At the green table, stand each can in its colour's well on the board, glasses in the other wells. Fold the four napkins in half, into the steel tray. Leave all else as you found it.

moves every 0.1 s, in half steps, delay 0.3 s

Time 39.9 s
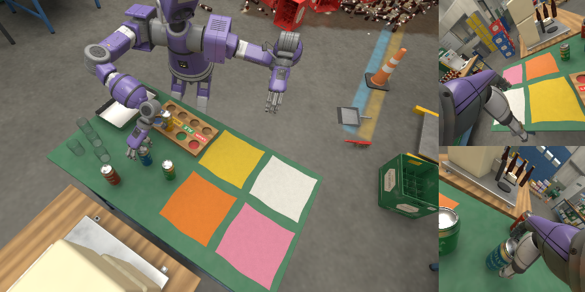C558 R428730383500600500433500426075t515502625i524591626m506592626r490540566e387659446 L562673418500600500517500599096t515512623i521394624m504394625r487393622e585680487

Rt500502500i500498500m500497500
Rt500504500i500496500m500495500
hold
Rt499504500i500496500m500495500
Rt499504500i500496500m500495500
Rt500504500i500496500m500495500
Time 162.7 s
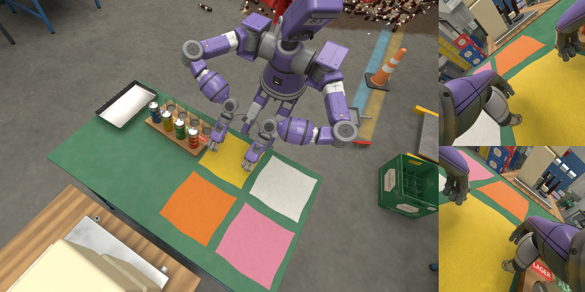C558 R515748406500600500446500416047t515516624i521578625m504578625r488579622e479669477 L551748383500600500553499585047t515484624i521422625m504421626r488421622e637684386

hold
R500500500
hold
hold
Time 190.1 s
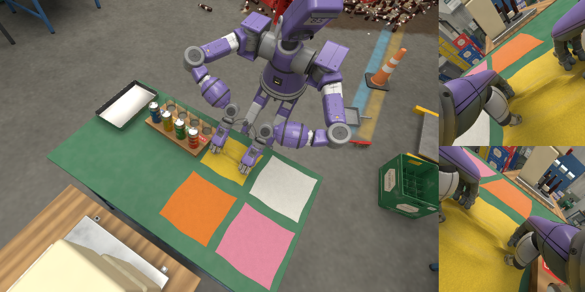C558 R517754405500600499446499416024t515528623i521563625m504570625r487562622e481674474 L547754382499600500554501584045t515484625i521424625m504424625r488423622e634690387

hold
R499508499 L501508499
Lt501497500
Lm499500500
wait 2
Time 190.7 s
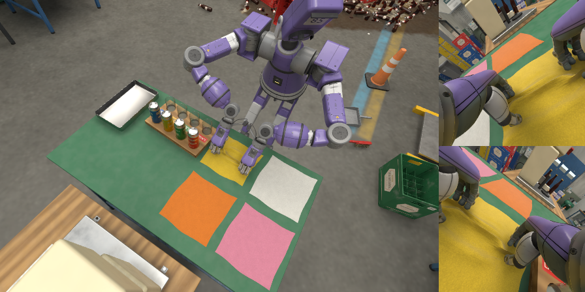C558 R517754404500600499446499416024t515528624i521563625m504570625r487562622e481674474 L547754382499600500554500584045t515484624i521424625m504424625r488423622e634690387

Rt501504499i500497500m500499500 Lt500494500i500505500m500505500r500505500
Rt501511497i500493498m500497499
Rt502519494i500489497m500494498 Li500505500r500505500
Rt502520494i499491497r500499500 Lt500494500i500505500m500505500r500505500
R499506499m500495499 Lt500499500i500505500m500505500r500505500
R500506500i500495499m500496500r500498500 Li500506500m500505500r500505500
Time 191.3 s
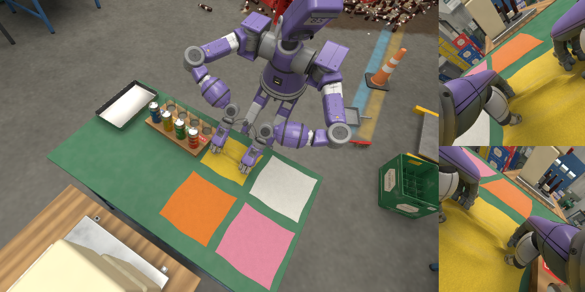C558 R517754405500600499446499416019t515531623i521559624m504569625r487562622e481674474 L547754382499600500554500584040t515483625i521428625m504427625r488427622e634690387

Rm500496500r500498500 Li500506500m500505500r500505500
R499508501t501509497i500493498r500498500 Li500506500m500505500r500505500
Rt501509497m500497500r500497500 Li500507500m500505500r500505500
R501510501t501510497i499493498 L501510501i500508499m500505500r500505500
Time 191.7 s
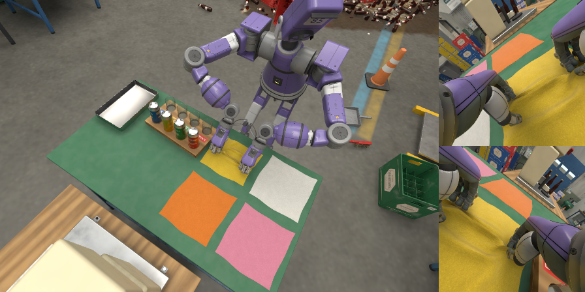C558 R517754404500600499446499416003t516541621i521555623m504564623r487561622e481674474 L547754382499600500554500584036t515484625i521432626m504433625r488433622e634690387

Ri499492498m500498500r500498500 Li500503499m500505500r500505500
Rt501510497m500498500r500498500 Lm500505500r500505500
R499508501t502511496i500491497r500498500 Lm500506500r500506500
Rt502512496i500490497m500498500r500498500 Lm500503500r500506500
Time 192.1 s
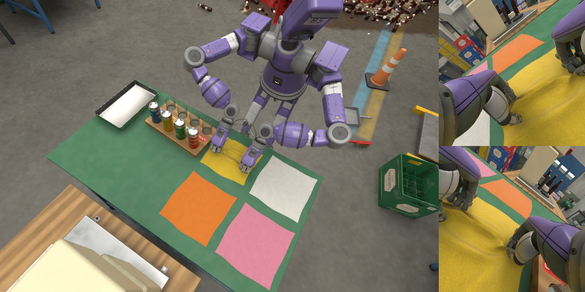C558 R517754404499600498446498416001t516542621i520555624m504561623r487558622e481674474 L547753382498600499554502584032t515484625i521435627m504439626r488439622e634690387

Lt501488499i500505499m501503499r500502500
Rm500498499r500499500 Lt502479496i500510497m501505497
Rt502513495i499489496r500498500 Lt502473494i499513496m501507497r500500499
R500508500t502513495m500498500 Lt503474494i499510497m500507498r500501500
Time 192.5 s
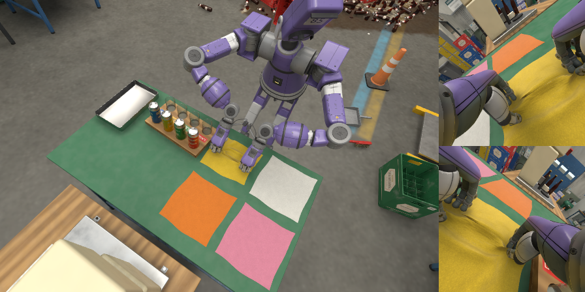C558 R516754404500600498446498416000t515542622i521554624m504558623r487555622e481674474 L547753382499600499554501584029t514483625i521438625m504441626r488446622e634690387

L499506496i500507498m500505499r500503500
Lt501489497i500506499m500504500r500503500
Rt502514495i500488496r500499500 L501506499t501488496i500508498m500505499r500504500
L501508499t501487496m500505499r500504500
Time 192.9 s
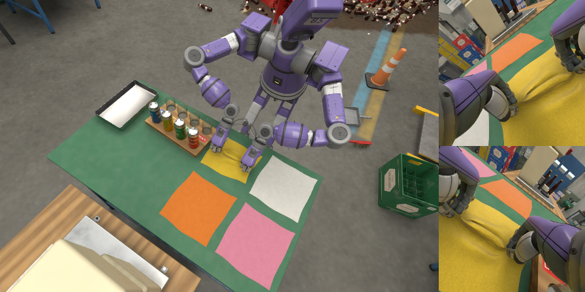C558 R517754404500600498446498416000t515542622i520554625m504557623r487554622e481674474 L547754382499600500554501584002t516464622i520448623m504448623r488446622e634690387

Rm500498499r500499500 Lt501485495i499509497m500506498r500504500
Rt503515494i499487495r500499500 L501510499i499509497m500506498
Rr500499500 Lt501484495i499510497
Rr500499500 Lm501506498
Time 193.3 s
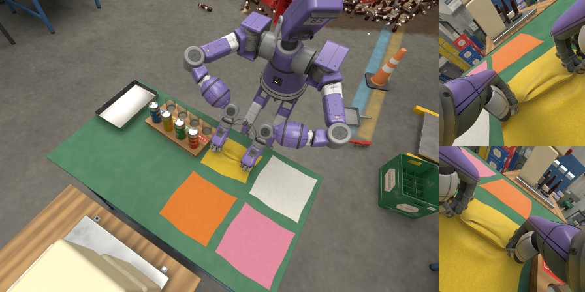C558 R516754404499600498446498416000t515543622i521554625m504556624r487553622e481674474 L547754382499600499554501584001t516465622i521449624m504449624r488451622e634690387

L501510499t502482494i500510496m501506498
Rr500499500 L501510499i500511496m501506498
Rm500497499 Lm500506498
R503508500 L501508499t501481494m500506498
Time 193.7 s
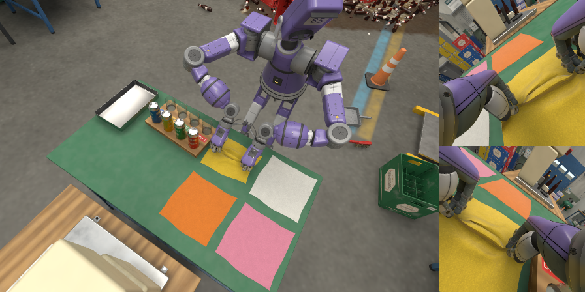C558 R516754404499600498446498416000t515543622i522553625m504556623r487552622e481674474 L547754382499600500554501584000t515465623i520450624m504451624r487453622e634690387

Li498511495m500507497
Rt502516493
Lt502480493i499512495m501507497
hold
Lt502479493
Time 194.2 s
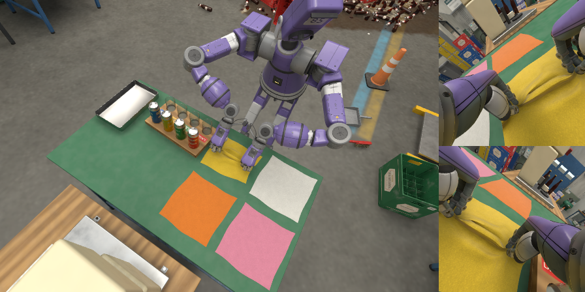C558 R516754404499600498446498416000t515542622i522553625m504556623r487551622e481674474 L547754382499600500554501584000t515466623i521451625m504452625r488453622e634690387

L501510499
hold
Li497512495
hold
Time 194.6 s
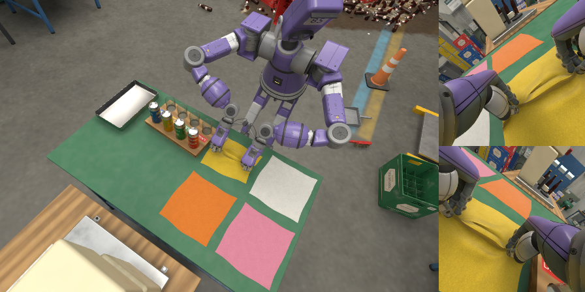C558 R516754404499600498446498416000t515543622i522553625m504555623r487551622e481674474 L547754382499600500554501584000t516466624i523452625m503453625r488453622e634690387

R503506500 L501508499
R503504500 L501506499t502478492i496512495
R503500500i498487495 L501502499
R503496500 L501498499
R500492500t503515494 L501494499i498513494
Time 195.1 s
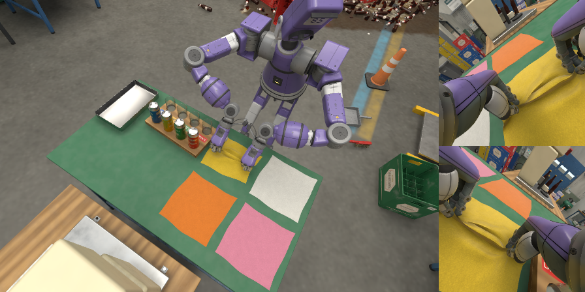C558 R516754404499600498446498416000t515543622i522554625m504555623r487551622e481674474 L547753382499600500554501584000t515466624i524452625m503453625r488453622e634690387

R499488499 L500490500
R499486499 L500486500
R499484501t503515494r500499500 L500484500i495508496
R499482501i498486494 L500482500t503478492
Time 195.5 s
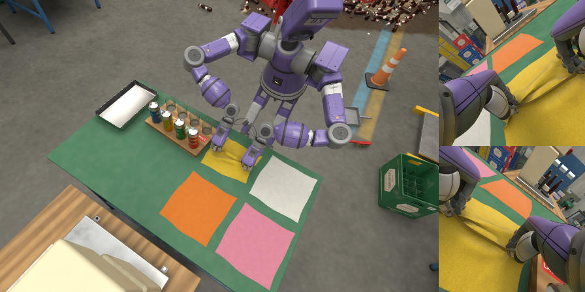C558 R517753404500600499446499416000t514543622i521553626m504555623r487551622e481673474 L548753382499600500554501584000t515466624i522452625m503453625r488453622e634690387

R499482501 L500480500i495508496
R500482500 L501480499i497512494
R500482500m501497499 L501482499
R500484500 L501484499
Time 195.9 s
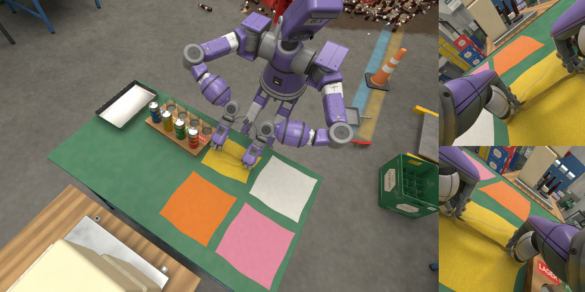C558 R517749404500600499446499416000t514544622i521554626m504555623r487550622e480671475 L547749382499600500554501584000t514464624i523453625m503453625r488453622e635688386

R499488501 L501488499
R497492500 L501492499
hold
hold
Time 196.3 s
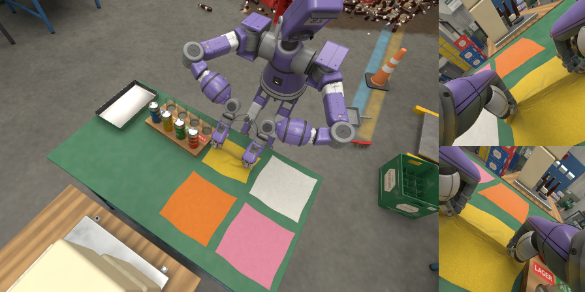C558 R517745404500600499446499416000t513544622i520554626m504555624r487550622e480669476 L547745382499600500554501584000t513463624i517450625m503453625r488453622e635686386

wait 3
R499494501 L501494499
R499486501 L501486499
R499478501 L501478499
R499474501 L501474499e501480496
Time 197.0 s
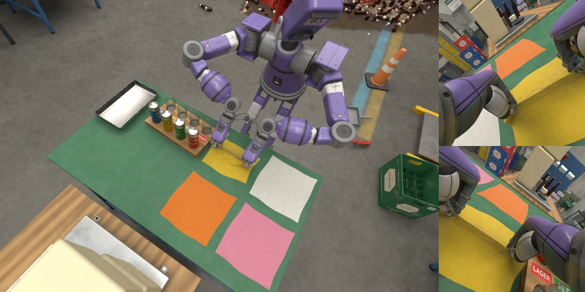C558 R517744404500600499446499416000t513544622i520554626m504555624r487550622e480668476 L547744382499600500554501584000t513463624i517450625m503453625r488453622e635686386

R500472500 L501472499
R500470500 L501470499
R499468501 L501468499
R499468501 L500468500
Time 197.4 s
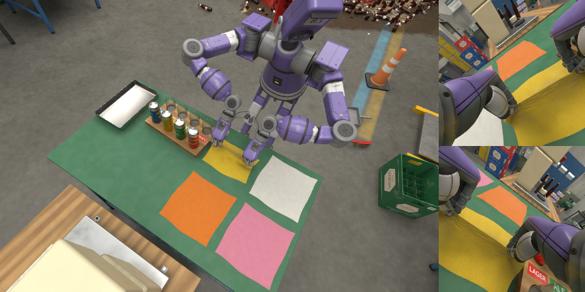C558 R517739404500600499446499416000t513544622i520554626m504555624r487550622e479666477 L547740382499600500554501584000t513463624i517450625m503453625r488453622e635683385

R499470501 L500470500
R499474501 L501474499
R500480500 L501478499
R499484499 L501484499i502515494
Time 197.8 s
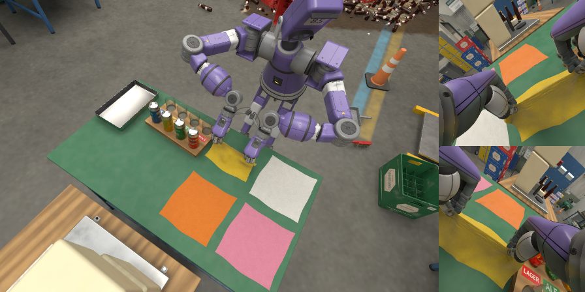C558 R517733404500600499446499416000t513544622i520554626m504555624r487550622e479662478 L547733382499600500554501584000t513463624i517450625m503453625r488453622e635680385

hold
L500498500
hold
hold
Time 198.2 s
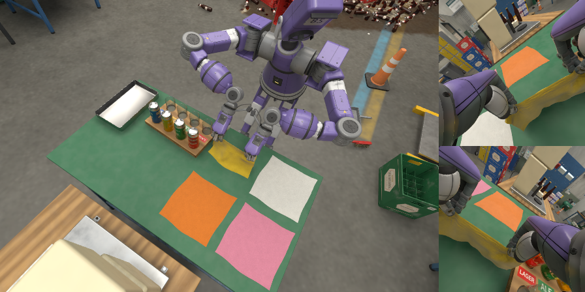C558 R517728404500600499446499416000t513544622i520554626m504555624r487550622e479660478 L547728382499600500554501584000t514463624i519450625m503453625r488453622e635678384

hold
hold
hold
hold
